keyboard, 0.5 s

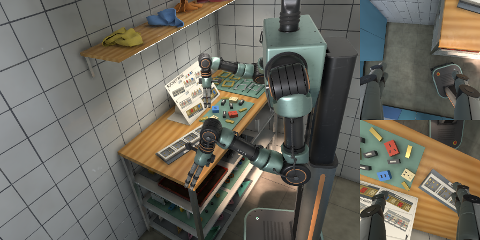R 50 799 1361, 1 100 1, -21 1 -98, 126, tips 0 -75 146, 12 74 147, -12 74 147. L -44 797 771, -28 96 7, 54 10 83, 126, tips 0 75 145, 12 -74 147, -12 -74 147. Base. Camera 1011, -9 56 82, 99 15 0

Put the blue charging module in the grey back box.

R> d1 f1 w2 L> d1 w3 B -1 -2 -0.1
